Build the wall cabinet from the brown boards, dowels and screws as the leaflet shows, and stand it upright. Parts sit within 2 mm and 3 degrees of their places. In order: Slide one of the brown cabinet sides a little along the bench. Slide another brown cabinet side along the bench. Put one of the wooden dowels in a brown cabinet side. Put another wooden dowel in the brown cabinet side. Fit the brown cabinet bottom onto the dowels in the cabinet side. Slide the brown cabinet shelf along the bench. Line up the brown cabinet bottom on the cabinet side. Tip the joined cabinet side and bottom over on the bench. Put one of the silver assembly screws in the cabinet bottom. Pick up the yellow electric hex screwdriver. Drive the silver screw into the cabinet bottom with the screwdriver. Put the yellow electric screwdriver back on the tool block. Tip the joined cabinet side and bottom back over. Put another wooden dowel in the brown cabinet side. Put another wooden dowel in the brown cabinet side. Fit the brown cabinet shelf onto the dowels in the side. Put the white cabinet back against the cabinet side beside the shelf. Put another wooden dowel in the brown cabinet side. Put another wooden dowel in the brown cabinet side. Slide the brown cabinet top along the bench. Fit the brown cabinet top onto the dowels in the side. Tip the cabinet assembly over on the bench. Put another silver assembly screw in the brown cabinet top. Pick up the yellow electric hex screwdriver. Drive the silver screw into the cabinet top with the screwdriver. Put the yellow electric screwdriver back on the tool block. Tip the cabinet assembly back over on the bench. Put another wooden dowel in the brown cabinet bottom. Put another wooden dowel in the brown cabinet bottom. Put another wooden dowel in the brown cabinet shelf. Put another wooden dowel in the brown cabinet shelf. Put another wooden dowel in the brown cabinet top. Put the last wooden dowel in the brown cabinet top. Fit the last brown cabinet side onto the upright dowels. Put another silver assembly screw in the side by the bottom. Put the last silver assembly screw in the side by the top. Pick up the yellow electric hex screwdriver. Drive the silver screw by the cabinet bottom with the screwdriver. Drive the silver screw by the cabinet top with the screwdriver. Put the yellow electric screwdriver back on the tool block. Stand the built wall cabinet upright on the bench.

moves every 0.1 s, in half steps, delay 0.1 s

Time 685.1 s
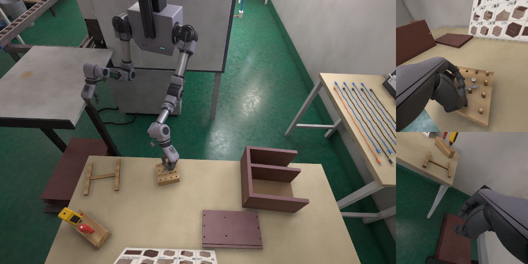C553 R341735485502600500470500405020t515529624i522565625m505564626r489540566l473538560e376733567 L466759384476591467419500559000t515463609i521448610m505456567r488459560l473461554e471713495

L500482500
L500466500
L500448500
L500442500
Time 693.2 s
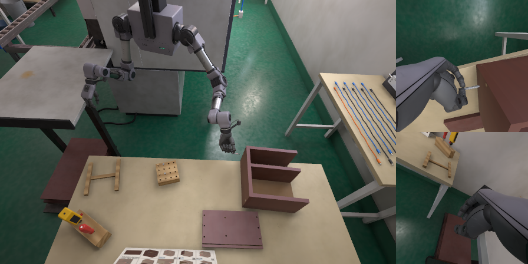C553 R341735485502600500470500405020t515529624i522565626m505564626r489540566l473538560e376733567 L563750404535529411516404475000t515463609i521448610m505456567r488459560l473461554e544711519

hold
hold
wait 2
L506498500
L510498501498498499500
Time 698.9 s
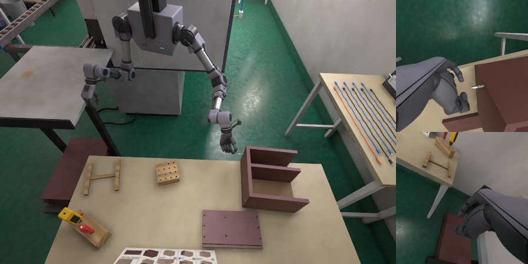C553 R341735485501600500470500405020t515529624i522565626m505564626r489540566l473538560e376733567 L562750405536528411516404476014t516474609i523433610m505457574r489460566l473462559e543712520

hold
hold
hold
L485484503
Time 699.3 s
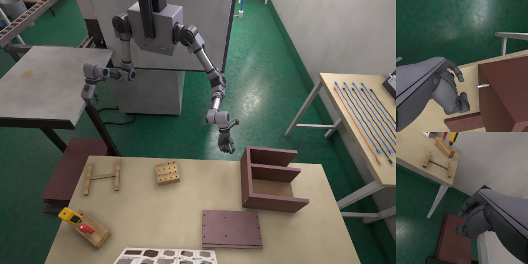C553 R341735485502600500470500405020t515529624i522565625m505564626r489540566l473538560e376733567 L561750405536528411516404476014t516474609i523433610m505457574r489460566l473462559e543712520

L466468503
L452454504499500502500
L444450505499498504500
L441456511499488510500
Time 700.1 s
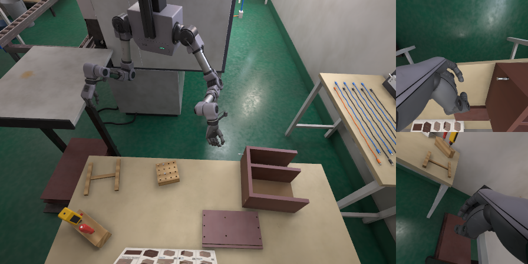C553 R341735485501600500470500405020t515529624i522565625m505564626r489540566l473538560e376733567 L541737410547535419535408481014t516474609i523433610m505457574r489460566l473462559e535717518

L460498516499470523500
L462498515499472523500
L462496515499472523500
L462498515501470524500
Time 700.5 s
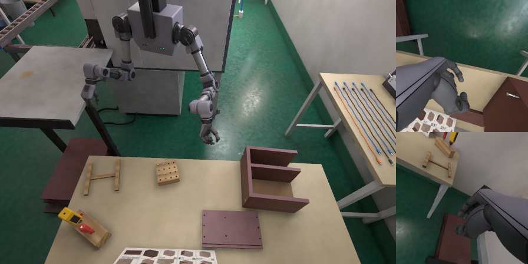C553 R341735485501600500470500405020t515529624i522565625m505564626r489540566l473538560e376733567 L533737414557543430553416491014t516474609i523433610m505457574r489460566l473462559e529720516

L460496516501470524500
L462496518499472523500
L463498516499472523500
L464498514499472523500
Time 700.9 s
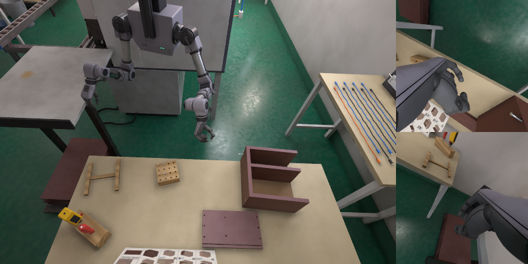C553 R341735485501600500470500405020t515529624i522565625m505564626r489540566l473538560e376733567 L525736418562554443567426504014t516474609i523433610m505457574r489460566l473462559e523722515

L462496515501470524500
L463496516501470524500
L463498516499472523500
L465498517499472523500
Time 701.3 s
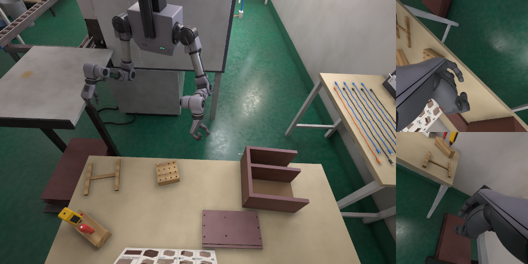C553 R341735485501600500470500405020t515529624i522565626m505564626r489540566l473538560e376733567 L517736422563565457577439520014t516474609i523433610m505457574r489460566l473462559e518723515

L463496516499472523500
L464496514500472521500
L464496514501472524500
L465498517501472524500
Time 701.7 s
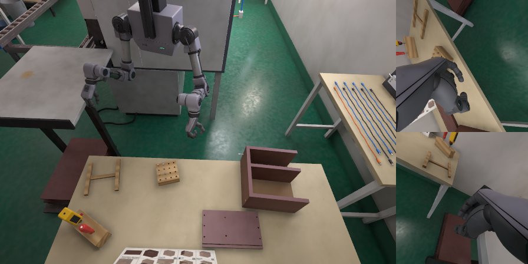C553 R341735485501600500470500405020t515529624i522565626m505564626r489540566l473538560e376733567 L509736426559575470580452537014t516474609i523433610m505457574r489460566l473462559e514725515

L465498517499470523500
L466498516499472523500
L466498516499472523500
L466496516501472524500
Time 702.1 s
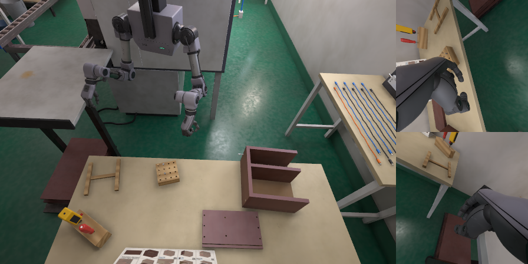C553 R341735485501600500470500405020t515529624i522565625m505564626r489540566l473538560e376733567 L501736430550585482577466554014t516474609i523433610m505457574r489460566l473462559e511726516

L466498516501472524500
L465498517499472523500
L466498519499470523500
L466498519501470524500
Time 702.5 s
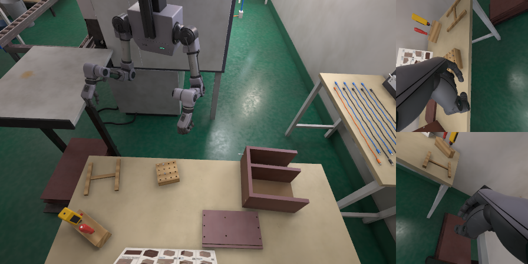C553 R341735485501600500470500405020t515529624i522565625m505564626r489540566l473538560e376733567 L493735434537592491568479570014t516474609i523433610m505457574r489460566l473462559e507728519

L467498517500472521500
L467498517500472521500
L465498517499472523500
L466500519499472523500
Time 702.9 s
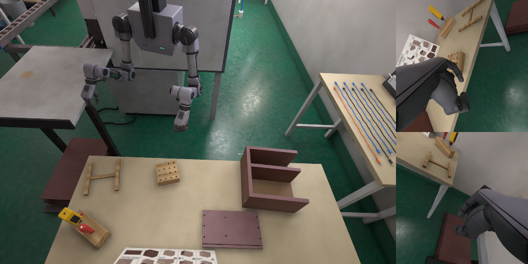C553 R341735485501600500470500405020t515529624i522565625m505564626r489540566l473538560e376733567 L485735439522597498554490583014t516474609i523433610m505457574r489460566l473462559e501731523

L467498517499472523500
L467498517499472523500
L467500517499472523500
L473500517500476518500
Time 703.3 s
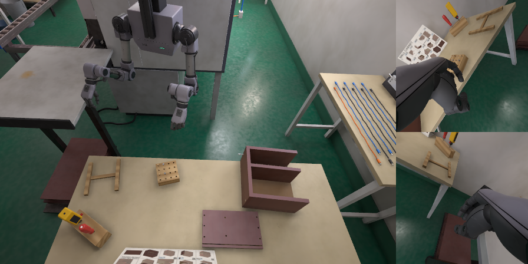C553 R341735485501600500470500405020t515529624i522565625m505564626r489540566l473538560e376733567 L477735442505600500536498593014t516474609i523433610m505457574r489460566l473462559e494733529

L478500513501484514500
L489500507501492508500
hold
hold
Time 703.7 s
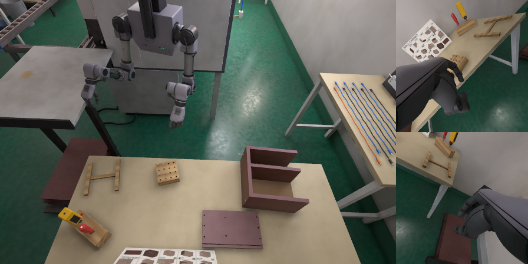C553 R341735485501600500470500405020t515529624i522565625m505564626r489540566l473538560e376733567 L474735444498600501529500596014t516474609i523433610m505457574r489460566l473462559e491733531

hold
hold
B504503501
B511508504
B519513506
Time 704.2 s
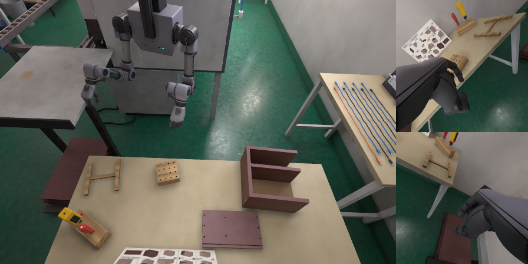C553 R342735483501600500471500404020t515529624i522565625m505564625r489540566l473538560e377733564 L475735443498600501529499596014t516474609i523433610m505457574r489460566l473462559e492733529

B526519509
B533524511
B540529513
B545532515
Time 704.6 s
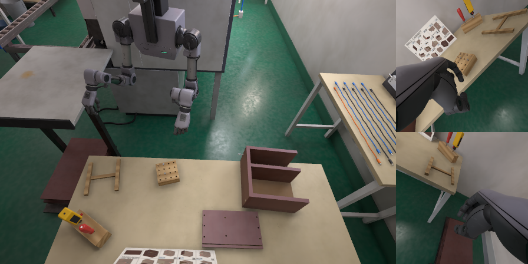C553 R351735464501600500474500404020t515529624i522565626m505564626r489540566l473538560e383733546 L485735428499600501526500597014t516474609i523433610m505457574r489460566l473462559e499733515

B549535516
B552538518
B555540519
B556541519
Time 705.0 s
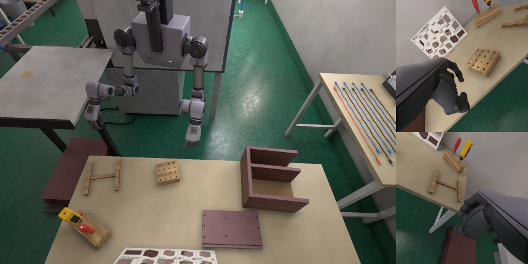C553 R366735433502600500479500402020t515529624i522565625m505564626r489540566l473538560e393733517 L502735404498600501521500598014t516474609i523433610m505457574r489460566l473462559e511733493

B557542519
B555540518
B554539518
B551537517
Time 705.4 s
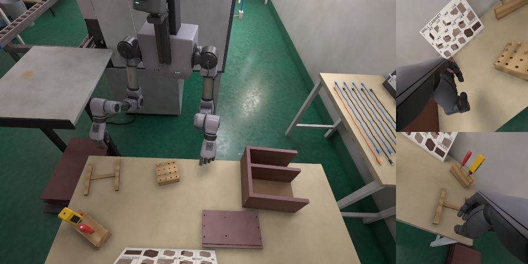C553 R384735401501600500484500401020t515529624i522565626m505564626r489540566l473538560e407733487 L521735380498600501515500599014t516474609i523433610m505457574r489460566l473462559e526733468

B547534516
B541530514
B535526512
B529521509
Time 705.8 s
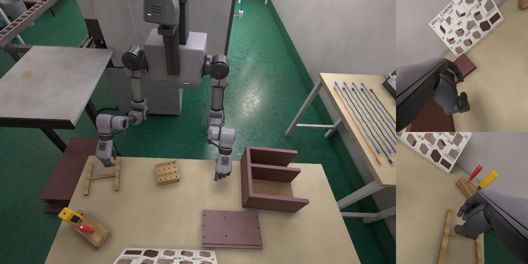C553 R400735377502600500488500401020t515529624i522565626m505564626r489540566l473538560e419733464 L538735361498600500511500599014t516474609i523433610m505457574r489460566l473462559e538733451

B523516507
B515510505
B507505503
hold
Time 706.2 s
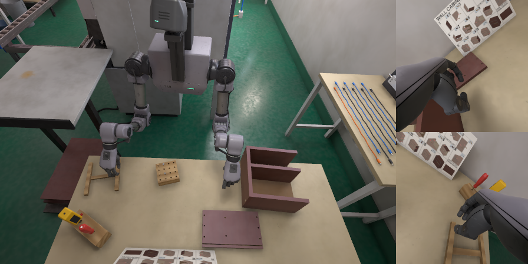C553 R406735367502600500490500400020t515529624i522565625m505564626r489540566l473538560e423733455 L544735355498600500509500600014t516474609i523433610m505457574r489460566l473462559e543733444

hold
hold
hold
hold
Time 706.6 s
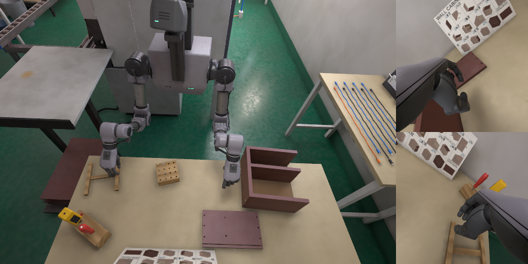C553 R405735368502600500490500400020t515529624i522565625m505564626r489540566l473538560e423733455 L544735355498600501509500600014t516474609i523433610m505457574r489460566l473462559e543733444

hold
hold
Rt500498501i500503501m500501500
Rt499488502i501515503m500509502r500498508l500499502
Rt500473502i503528502m500523503r500503530l501499519
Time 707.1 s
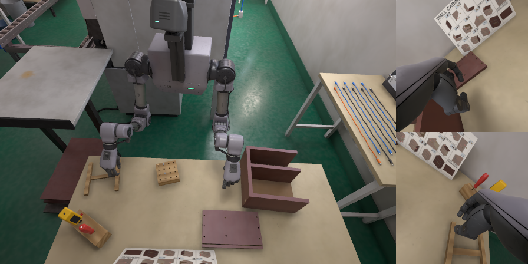C553 R405735368502600500490500400028t515526625i523570627m505567626r489539568l473537560e423733455 L544735355498600501509500600014t516474609i523433610m505457574r489460566l473462559e543733444

Rt500465498i503532498m500534500r498534551l497516542
Rt501471496i502525496m500527499r495561544l490551543
Rm500519497r495555522l487562522
Rr497530503l491543501
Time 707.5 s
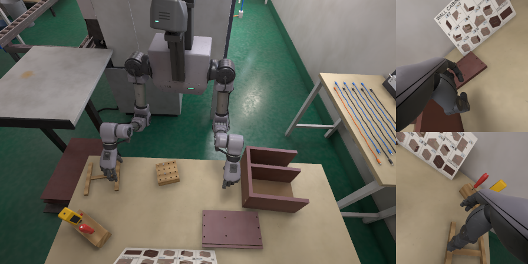C553 R405735368502600500490500400096t515489624i526604625m505602627r485592623l464583610e423733455 L544735355498600501509500600014t516474609i523433610m505457574r489460566l473462559e543733444

Rr499514498l496519494
Rt500504501i500499500m500500499r500503499l500501499
R493486486500504500500t500508502i500496501m500496500r500497499l501494503
R484466469500508500500t500511501i499494500m500493500r501491500l502492503
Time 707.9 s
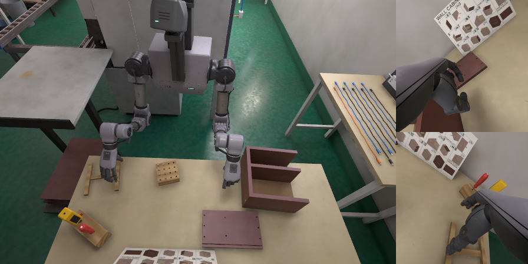C553 R405734367502600500489500401095t516492624i525599626m505605625r484602622l462594607e423733454 L544735356498600501509500600014t516474609i523433610m505457574r489460566l473462559e543733444

R476448451502510501500t499511500i499494499m500490500r501490500l502492502
R468434439502512501500t499510500i499494499m500489500r501490500l502493501
R466428435502516501500t500510500i499493499m500489500r501490500
R466428435500516503500t500505500i499492500m500490500r500496500
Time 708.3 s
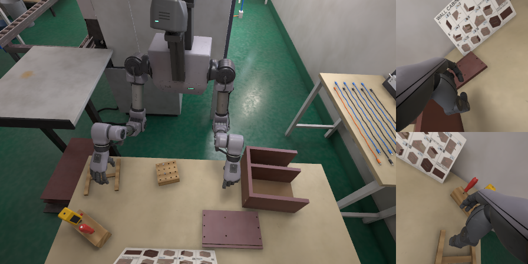C553 R398721355501600501480501402071t515505625i525591626m505591625r486588622l464585609e418726436 L544735355498600500509500600014t516474609i523433610m505457574r489460566l473462559e543733444

R466432432500516503500t500504500i500496500m500495500r500496500
R464436428502516501500t500499500i500500499m500500501
R461446423502518501500t500504500i500498500m500499500
R457460417500520503500t500501500i500498500m500498500
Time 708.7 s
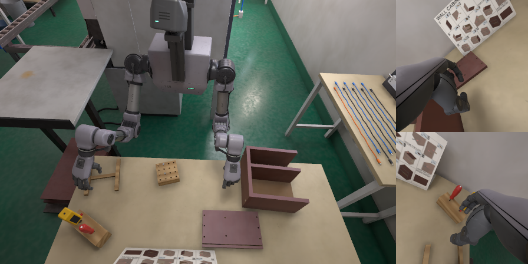C553 R390707340500600502468502405063t515508625i524587625m505587626r486585622l464585609e414714417 L544735355498600500509500600014t516474609i523433610m505457574r489460566l473462559e543733444

R455478413500520503500t500502500m500499500
R454494409502520504500t500499500m500499500
R454508409502522504500i500499500
R455516410499522504500
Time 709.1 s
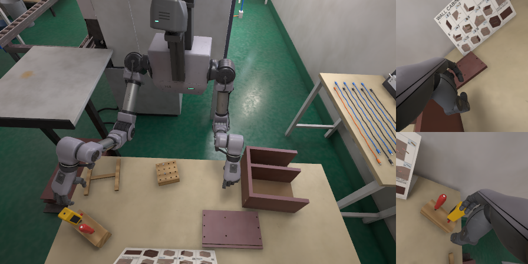C553 R380705321499600505454504412060t515509625i524585625m505585625r486585622l464585609e413700405 L544735355498600500509500600014t516474609i523433610m505457574r489460566l473462559e543733444

R460518420497518503500
R469516437497514503500
R480512462
R493506486499504502500
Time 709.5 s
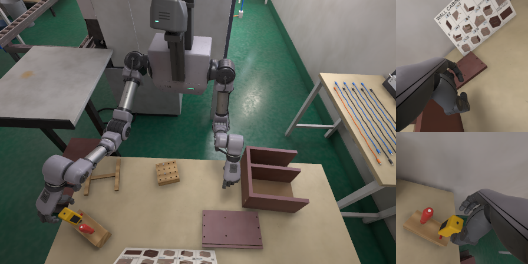C553 R373707308499600504445503417060t515509625i524584625m505585625r486585622l464585609e412688397 L544735355498600500509500600014t516474609i523433610m505457574r489460566l473462559e543733444

R498504499
hold
hold
hold
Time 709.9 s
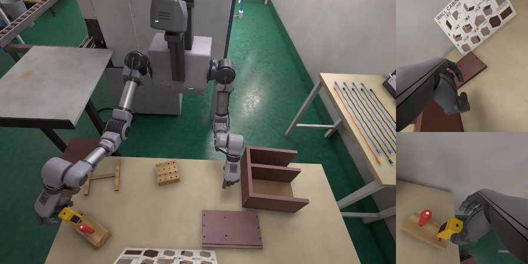C553 R373708307498600504444502417060t515509625i524584625m505585625r486585622l464585609e412688397 L544735355498600501509500600014t516474609i523433610m505457574r489460566l473462559e543733444

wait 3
R500502503
hold
hold
R498498499
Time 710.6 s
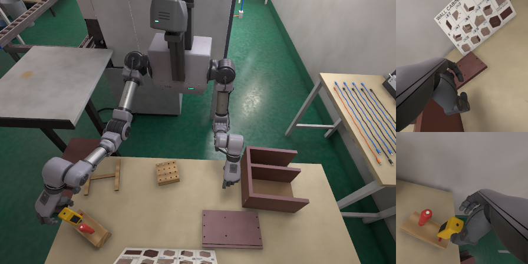C553 R373708308498600504444502417060t515509625i524584625m505585625r486585622l464585609e412689398 L544735355498600501509500600014t516474609i523433610m505457574r489460566l473462559e543733444

hold
R500508500502494501500
R504520501500486503500i500499500m500499500l500498500
R506534502500482503500t500503500i500496500m500496500r500496500l501495500
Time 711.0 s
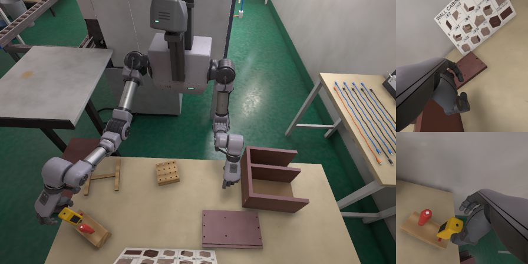C553 R373709308498600504446502416060t515509625i524584625m505585625r486585622l464585609e412690398 L544735355498600500509500600014t516474609i523433610m505457574r489460566l473462559e543733444

R503542503502482504500t500504500i500495500m500495500r500495500
R500550503502486501500
R500550503500494500500m500499500
R497554503t501516498i499492499m500496499
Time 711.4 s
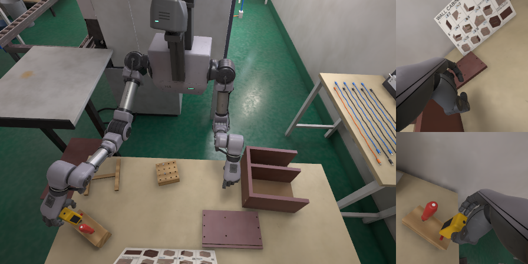C553 R374718308495600505456502410052t515513625i523580625m505580625r486580622l465580609e412695401 L544735355498600501509500600014t516474609i523433610m505457574r489460566l473462559e543733444

R499552502t500501500i500499500m500499500
R499546502t500498500i500502500
R499536502t499493500
R499520502t500497500
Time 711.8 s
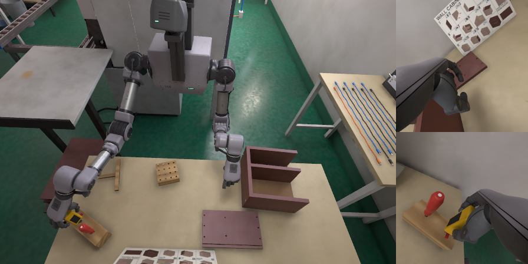C553 R373729309495600505456502410048t515516624i523578625m505579625r486580622l465580609e412698403 L544735355498600501509500600014t516474609i523433610m505457574r489460566l473462559e543733444

R499508502t500499500
R500500500
Rt500501500m500499500r500499500l500498500
Rt500505500i500496500m500496500r500496500l501495500
Rt500505500i500495500m500495500r500495500l501494500
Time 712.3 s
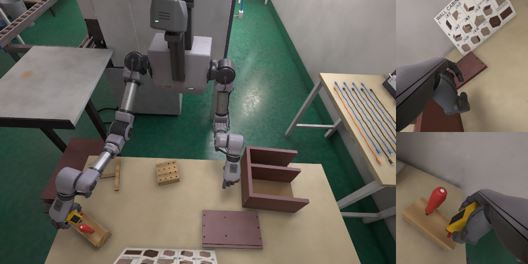C553 R373731309495600505456502410049t515514624i523579625m505578625r486579622l465579609e412698404 L544735355498600501509500600014t516474609i523433610m505457574r489460566l473462559e543733444

Rt500505500m500495500r500495500l501494500
Rt500504500i500496500m500495500r500495500l501494500
Rt500504500i500496500m500499500r500495500l501495500
Rt500499500i500496500r500495500l501495500
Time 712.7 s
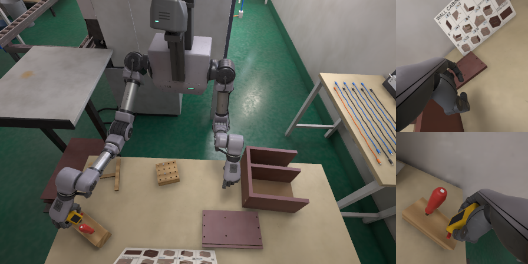C553 R373731309495600505456502410040t515519625i523574625m505573626r487573622l467571609e412698404 L544735355498600501509500600014t516474609i523433610m505457574r489460566l473462559e543733444

Rt501515497i500493499m500495498r500498499l500498500
Rt504539486i499482495m500488496r500494498
Rt505546481i498479493m500487496r500494498
Rt505545481i498477493m500486496
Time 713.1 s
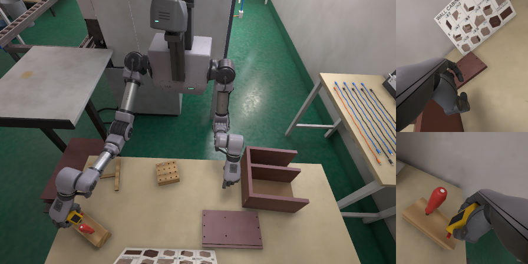C553 R373731309495600505456502410036t515522624i523572625m505572625r487572622l468568609e412698404 L544735355498600501509500600014t516474609i523433610m505457574r489460566l473462559e543733444

Ri498476492m500485495l500499500
Rt505545480i498475492
Rt505546479i498474492m500484495
Rt505547478i498474491
Rt506548477i498473491r501493498
Rt506549476i498472490m500483494
